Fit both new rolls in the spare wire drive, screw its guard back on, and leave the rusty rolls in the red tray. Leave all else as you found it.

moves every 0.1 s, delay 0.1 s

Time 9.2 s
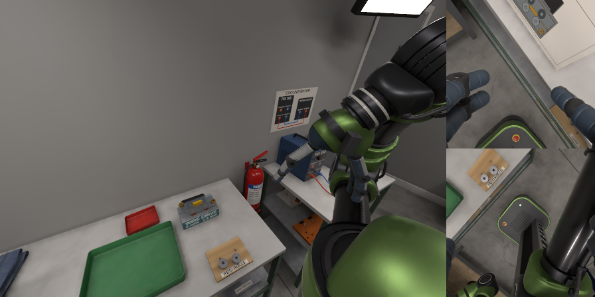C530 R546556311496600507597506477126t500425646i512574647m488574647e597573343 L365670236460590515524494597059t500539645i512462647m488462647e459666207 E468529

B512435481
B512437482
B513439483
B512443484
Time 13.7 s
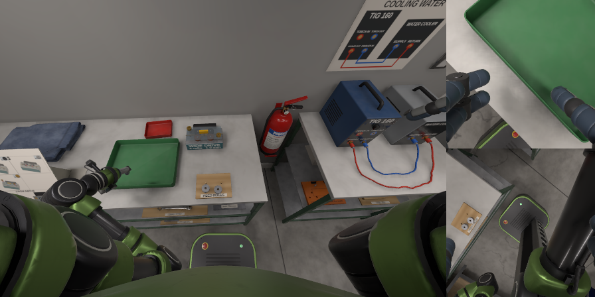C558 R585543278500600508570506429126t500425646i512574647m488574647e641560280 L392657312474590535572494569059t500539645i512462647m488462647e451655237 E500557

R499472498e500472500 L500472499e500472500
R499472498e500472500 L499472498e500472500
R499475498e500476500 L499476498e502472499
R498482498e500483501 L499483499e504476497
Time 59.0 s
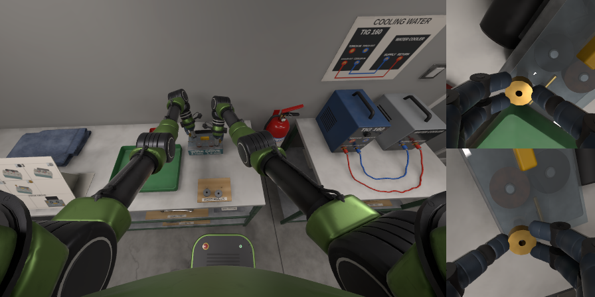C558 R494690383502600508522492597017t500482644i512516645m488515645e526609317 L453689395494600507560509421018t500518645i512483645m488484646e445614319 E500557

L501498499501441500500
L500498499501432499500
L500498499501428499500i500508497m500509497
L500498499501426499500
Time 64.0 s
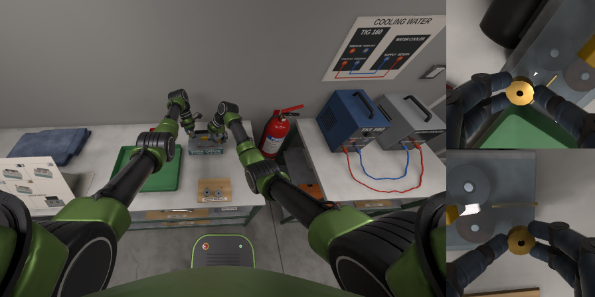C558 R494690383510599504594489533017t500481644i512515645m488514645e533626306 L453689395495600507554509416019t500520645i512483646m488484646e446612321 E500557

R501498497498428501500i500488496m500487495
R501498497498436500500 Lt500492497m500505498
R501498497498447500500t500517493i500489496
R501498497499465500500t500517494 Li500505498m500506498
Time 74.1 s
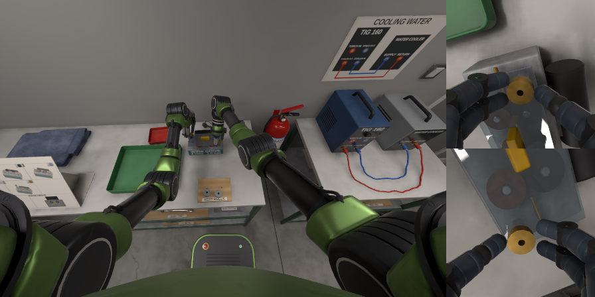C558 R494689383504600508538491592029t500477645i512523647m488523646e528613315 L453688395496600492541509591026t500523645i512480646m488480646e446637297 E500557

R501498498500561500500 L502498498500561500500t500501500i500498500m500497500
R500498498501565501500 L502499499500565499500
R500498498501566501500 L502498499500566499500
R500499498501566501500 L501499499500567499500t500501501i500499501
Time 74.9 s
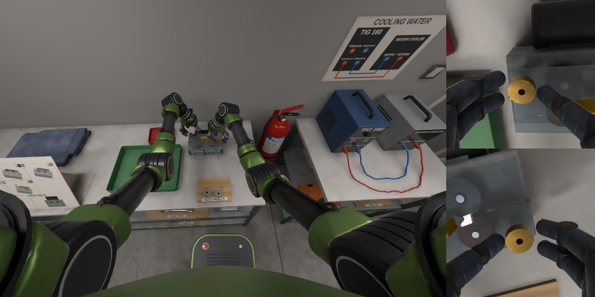C558 R495689383510599497596490473031t500476645i512523647m488523646e535633298 L453689395491600503595510469030t500525646i512477647m488477646e443624312 E500557

R500501499501566501500 L501500497499566500500
R500500499502555501500 L501499497499555499500
R500500499502535500500 L502499496499535499500
hold
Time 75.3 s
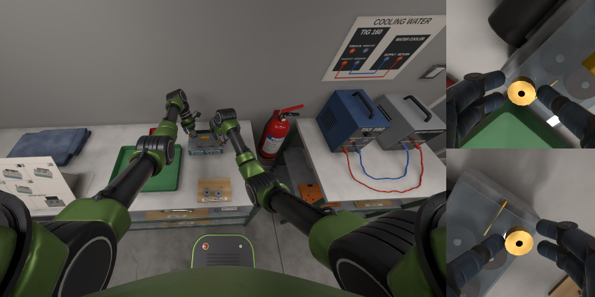C558 R494689383506600493561491421031t500476645i512523647m488523646e534637292 L453689395495600507558509419030t500525646i512477647m488477646e445612320 E500557

R500499499 L501498497
R500499499500502500500
hold
hold
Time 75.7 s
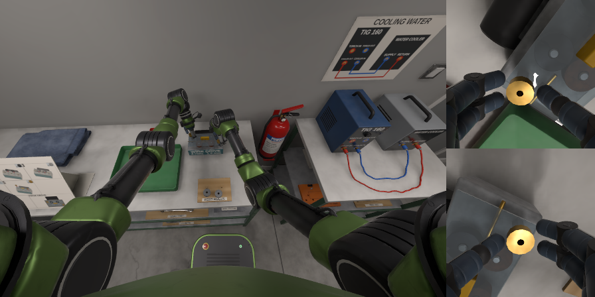C558 R494689383505600493557491418031t500476645i512523647m488523646e534637292 L453689395496600507554508416030t500525646i512477647m488477646e445611321 E500557

hold
Rt500504500i500496500m500496500 Lt500495500i500505500m500503501
R501500499500499500500i500495500 L500498497501501501500i500506500m500504501
Rt500505500i500495500m500496500 Lt500495500m500505500
R501499499500496501500t500503499i500497499 Lt500497499i500502499m500502499
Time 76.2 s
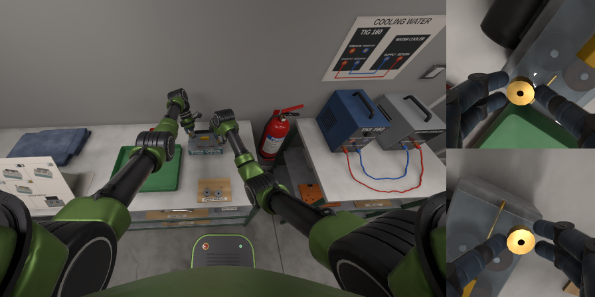C558 R494689383505600493557491419023t500479645i512519647m488520646e534637292 L453689395495600508554509416023t500521646i512482647m488480647e445612320 E500557

R501499498499477500500t500512496i500492497m500492498 Lt500492497i500505498m500505498
R501499497499455500500t500519491i500486494m500486494 Lt500495498i500503499m500502499
R500499497500438500500t500517493i500489496m500489496 Lt500495498i500503499
R500499497500430501500t500517493i500490497 L500498498t500493497i500505498m500503499
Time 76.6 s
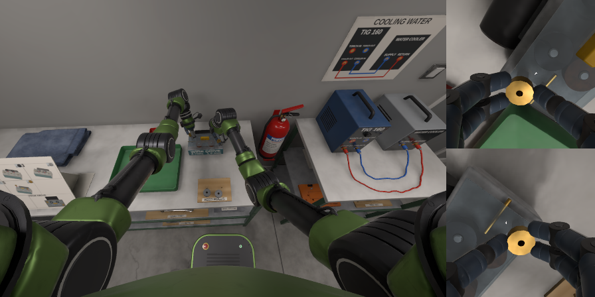C558 R494689383509599495584490446017t500481644i512515645m488515645e535635295 L453689395495600508553509416020t500520645i512483646m488483646e446612320 E500557

R501498497500427501500t500518493i500489497m500490497 Lt500490496i500506497m500505498
R501498497499426501500i500489496 Lt500487495i500508497m500507497
R501498497499426501500 Lt500484494i500511496m500509497
R501498497499426502500t500517494m500491497 Lt500482492i500513495m500511496
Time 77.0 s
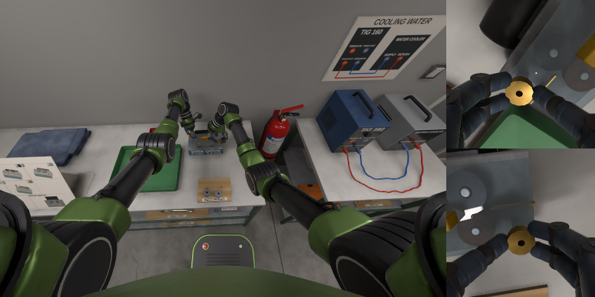C558 R494689383510599503596490524017t500481644i512515645m488515645e534628303 L453689395495600508553509416018t500519644i512483646m488484645e446612320 E500557

R502498497499426501500t500516494i500490497 Lt500482492i500514495
R502498497499428501500 Lt500481493m500512496
R502498497498436500500t500515495i500491497m500492497 Lt500482493i500514495
R502498497498447500500t500514495i500492497m500493498
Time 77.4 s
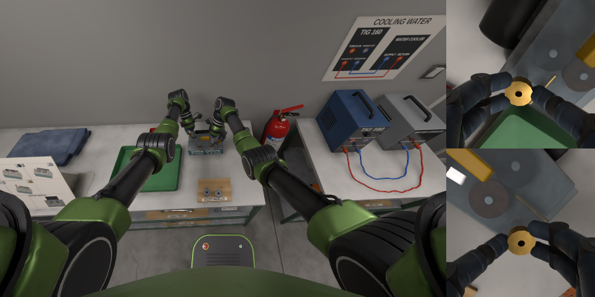C558 R494689383505600509550490586017t500481644i512515646m488516645e529616313 L453689395495600508553509416017t500518644i512483646m488484645e446612320 E500557

R502498497499466500500
R502498497499482500500t500513495 Lt500484494i500513496m500512496
Rt500513496m500493498
Lt500485494i500511496m500510496
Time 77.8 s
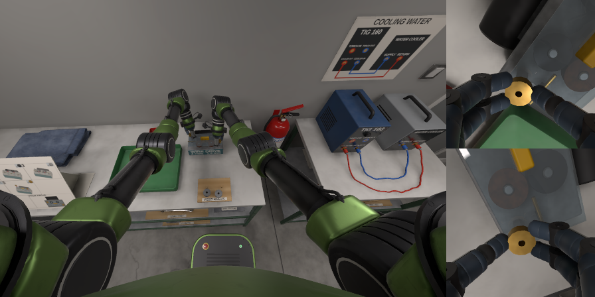C558 R494689383502600508523492597017t500481644i512516646m488516646e527609317 L453689395495600508553509416017t500518644i512484646m488484645e446612320 E500557

Rt500512496i500493498m500494498 Lt500486495
Lt500487495i500510496m500508497
Rt500511496
Ri500494498m500495498 L500498498500497500500t500488496i500509497
Rt500510497 L500498498500486500500
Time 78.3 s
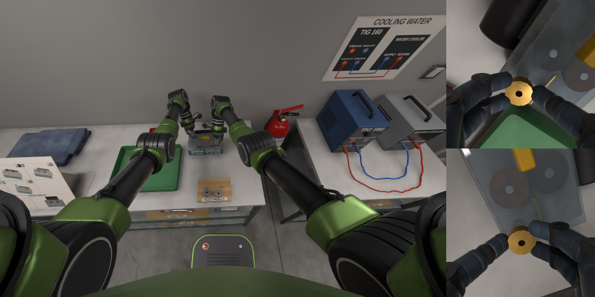C558 R494689383502600508522492597018t500481645i512516646m488516646e526608317 L453689395495600508554509416017t500518644i512484646m488484645e446612320 E500557

L500498499500472500500
L500498499500455500500i500508497m500507497
L500498499501441500500t500489496m500507498
L500498499501432500500
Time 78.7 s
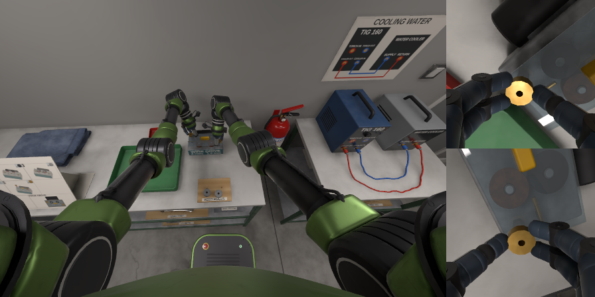C558 R494689383502600508522492597018t500481645i512516646m488516646e526608317 L453689395492600505583510445018t500519645i512484646m488484645e444619316 E500557

Rt500509497i500495498m500496499 L500498499501428499500i500507498m500506498
L500498499501426499500
L500498499501426499500
L500498499501426499500
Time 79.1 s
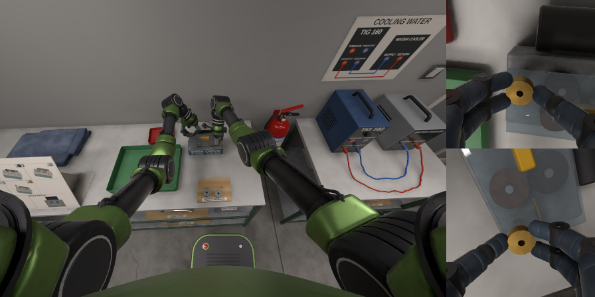C558 R494689383502600508522492597018t500481645i512516646m488516646e526608317 L453689395490599498597510523018t500519645i512484646m488484645e443630305 E500557

L500498499501426499500
Rt500510496i500494498m500495498 L499498499501426499500t500489497i500506498m500505498
L500498499502430500500
L500498499502450500500
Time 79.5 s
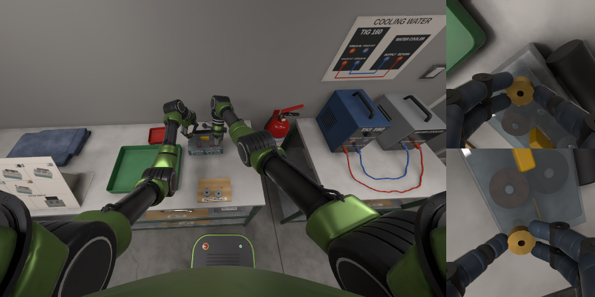C558 R494689383502600508522492597018t500481645i512516646m488516646e526608317 L453689395496600491549510586018t500520645i512484646m488484645e445637298 E500557

Rt500512496i500493498m500494498 L500498499502472500500t500490496i500505498m500504498
Rt500514495i500491497m500493498 Lt500491497m500504499
Rm500492498 L501498499501496501500t500492497i500504498m500503499
Lt500491497
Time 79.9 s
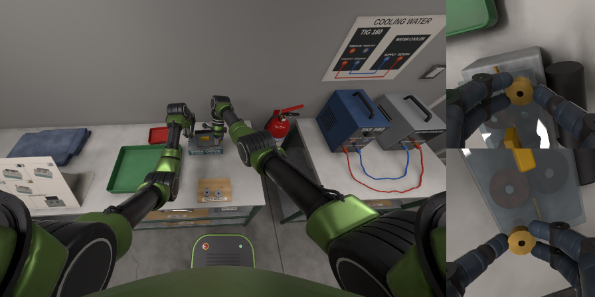C558 R494689383502600508522492597017t500481645i512516645m488516646e526608317 L453689395498600492527508596018t500519645i512484646m488484646e447638296 E500557

Lm500504498
Lt500490497i500506498m500505498
Rt500506498i500496499m500497499 L500498498t500495498i500503499m500503499
Rt500501500i500499500m500499500 L500498498500501500500t500501500i500501500m500500501
R501498497501502500500t500499500i500502500m500502500 L500498498500502500500t500502500i500498500m500498500
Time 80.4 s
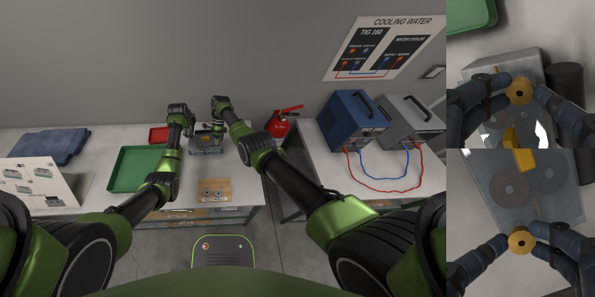C558 R494689383502600508522492597019t500480645i512516646m488516646e526608317 L453689395497600492527508596020t500520645i512483646m488483646e447638296 E500557

R501498497500504500500t500498500i500503500m500503500 L500498498500504500500t500502500i500497500m500497500
R501498497500516500500t500497500i500504500m500504500 L501498498500516500500t500503500i500496500m500496500
R501497498500535500500 L501497498499535500500m500497500
R501498498501552500500t500499500i500503500m500503500 L501498498499552501500
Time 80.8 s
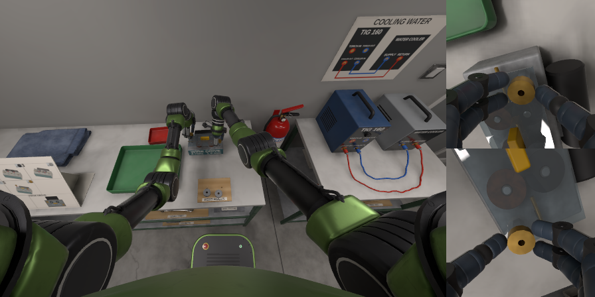C558 R494689383504600508537491592026t500477645i512520646m488520646e528612315 L453688395496600492542509591027t500524645i512480646m488480646e446637296 E500557

R501498498500561500500t500499500i500503500m500503500 L502498499500561500500
R500498498500565501500t500499500 L502499499500565500500i500498500m500499500
R500498498500566501500 L502498499500566499500
R500499498500566501500 L501498499500566499500m500498500
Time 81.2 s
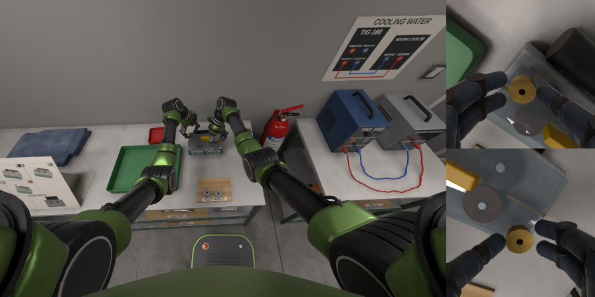C558 R494689383509600504588490546029t500476645i512522646m488523646e533625307 L453688395490599496590510542029t500524645i512478646m488479646e444633302 E500557

R500499498500566501500t500499500 L501498498500566499500i500499500m500498501
R500499499501566501500i500501500 L501498498500566499500
R500500499501566500500 L501499498499567499500
R500500499501566500500 L501499498499567500500
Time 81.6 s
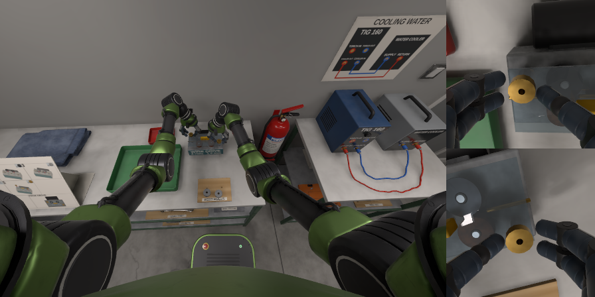C558 R495689383509600497596490473031t500475645i512523646m488523646e535633298 L453688395491599504595510469030t500524645i512477646m488477647e443624312 E500557

R500500499501566500500 L501500498499566500500
R500500499501555501500 L501499497499555500500
R500500499501535501500 L502498497499535499500
hold
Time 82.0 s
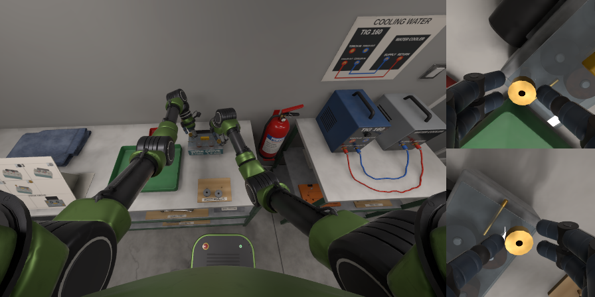C558 R495689383505600492561491422031t500475645i512523646m488523646e534637293 L453689395495600508558509419030t500524645i512477646m488477647e445613320 E500557

R500499499 L501498497
hold
hold
R500500499501500500500t500504500i500497500m500497500 L500499497t500496500i500504500m500504500
Rm500496500 Lt500495500m500505500
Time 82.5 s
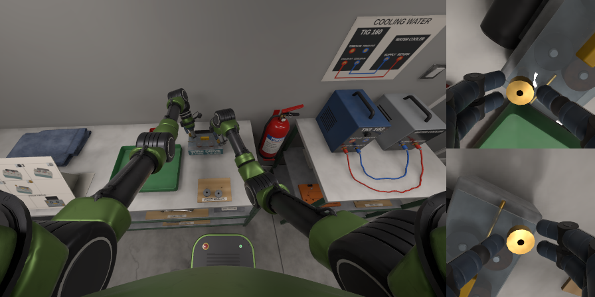C558 R494689383505600492558491419031t500475645i512523646m488523646e534637293 L453689395495600508554509416030t500524645i512477646m488477647e445612320 E500557

Rt500504500i500496500 Li500504500m500505500
R501499499500497500500t500503500i500497500m500497500 L500499498t500496499i500503499m500503499
R501499498500478499500t500501500i500501500m500501500 Lt500489496i500508498m500508497
R501499498500455499500t500507498i500496499m500496499
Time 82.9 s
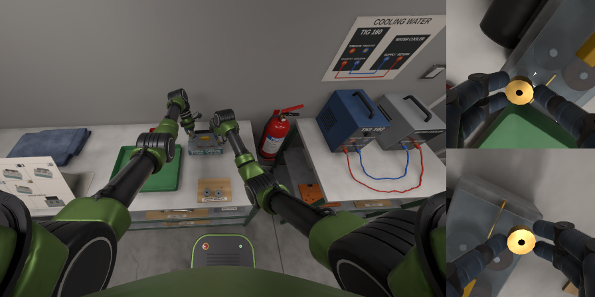C558 R494689384505600493559491420023t500479645i512519646m488519646e534637293 L453689395495600507554509416021t500520645i512482646m488482646e445612320 E500557

R500499498500438500500t500516493i500490496m500489496 Lt500490496
R500499498500430501500t500525488i500483494m500482493 Lt500489496i500507498m500507498
R500499497499427501500t500522490i500488496m500487495 Lt500487495i500508497m500508497
R501498497499427501500i500488496m500486495 Lt500486494i500509496m500508497
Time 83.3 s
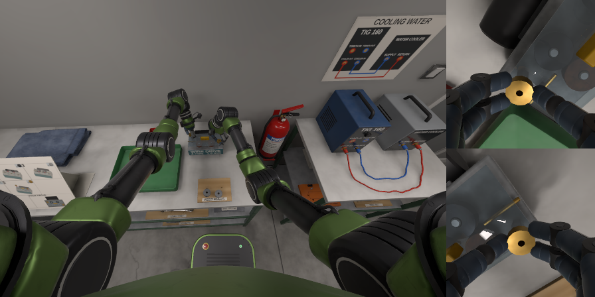C558 R494689383510600498596490473017t500482644i512515644m488515645e535633298 L453689395495600507554509416018t500519645i512483646m488484645e445612320 E500557

R501498497499426501500t500521491i500487496m500485495 Li500508497
R501498497499426501500
R502498497499426501500 Lt500486494i500510496m500509497
R502498497499428501500 Lt500485494i500511496
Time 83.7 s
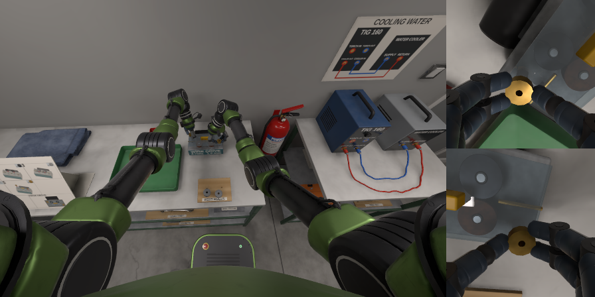C558 R494689383508599506584490553017t500482644i512515645m488515645e532623308 L453689395495600507554509416017t500518644i512483645m488484645e446612320 E500557

R502498497498437500500t500519492i500489496m500487495 Lt500484494m500510497
R502498497498448500500i500490496m500488495
R502498497499466500500t500518493
Rt500517493i500491496
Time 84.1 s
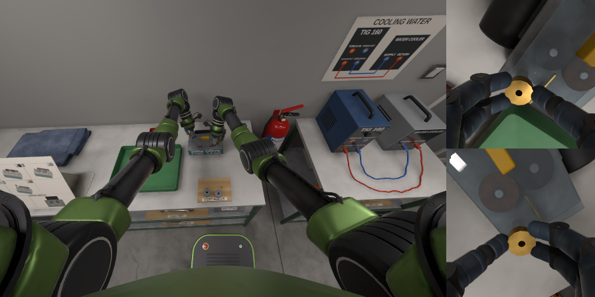C558 R494689383503600509532491594017t500482644i512515645m488515645e527611316 L453689395495600507554509416017t500518644i512483645m488484646e445612321 E500557

Rm500488496 Lt500485494m500509496
R501498498500498499500
R501498498t500518493i500489496m500487495 Lt500486495i500510497m500509497
hold
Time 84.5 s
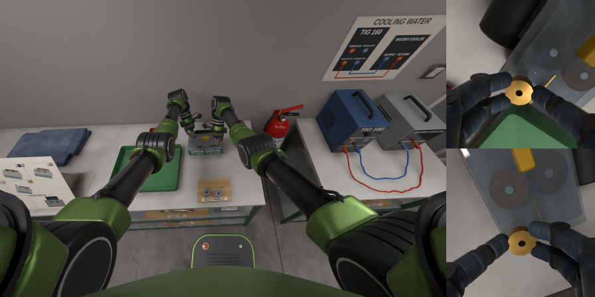C558 R494689383502600509523491597017t500482644i512516645m488516645e527610316 L453689395495600507554509416017t500518644i512483645m488484645e445612320 E500557

hold
L501498498500498500500
L501498499500487500500
L501498499500473500500
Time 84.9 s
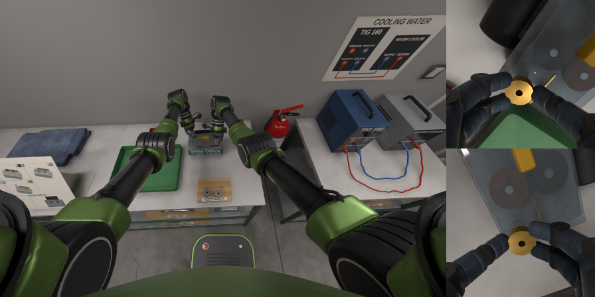C558 R494689383502600509523491597017t500482644i512515645m488516645e526609317 L453689395495600507557509418017t500518644i512483646m488484646e445612320 E500557

L501498499501454501500t500487495i500509496m500508497
L501498499501441500500
L501498500501432500500t500488495m500507497
L500498500501428499500t500487495i500508497
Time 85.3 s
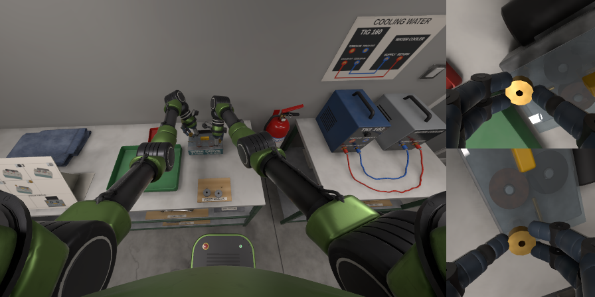C558 R494689383502600509523491597017t500482644i512515645m488516645e526609317 L453689395491600503592510462017t500519644i512484645m488484646e443622313 E500557

L500498500501426499500t500486495i500509497m500508497
L500498500501426499500t500484494i500510497m500509497
L499498500501426499500i500510496
L499498499501426499500
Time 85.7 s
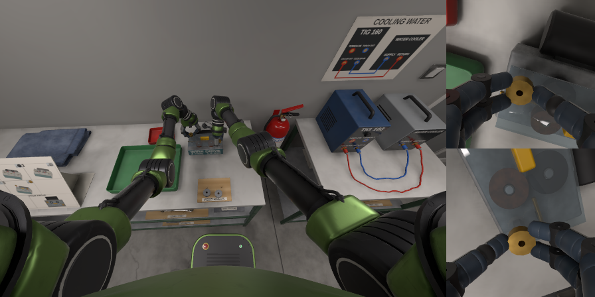C558 R494689383502600509523491597017t500482644i512515645m488516645e526609316 L453689395491600495590510542017t500519644i512484645m488485645e444632303 E500557

L499498499502426500500
L499498499502430500500
L499498499502449500500
Lt500485494i500509497m500507497
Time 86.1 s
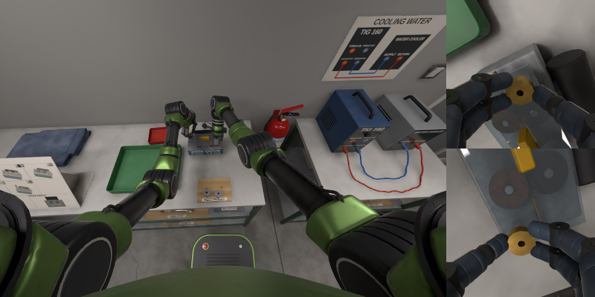C558 R494689383502600509523491597017t500481644i512515645m488515645e526610316 L453689395497600491536509593017t500519644i512484645m488485645e446637297 E500557

hold
hold
hold
hold
